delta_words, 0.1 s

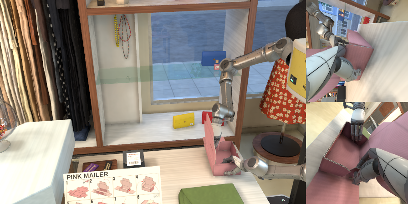R 345 1080 1513, -14 99 0, -25 -4 -97, 0, tips 18 41 122, 20 54 122, 7 49 67, -11 47 60. L 367 1091 1297, -63 76 15, -6 14 -99, 6, tips 18 -47 131, 25 -69 134, 6 -69 134, -11 -69 131. Base. Camera 1118, -1 45 89, 100 3 0

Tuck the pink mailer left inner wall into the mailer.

R down 1 near 1 tipaway 0t503528485i505476481m500500501r500499500 L right 1 down 5 away 2 tipaway 1 tipleft 3 close 6t500474486i497515494m499508497r500507498 B500500500
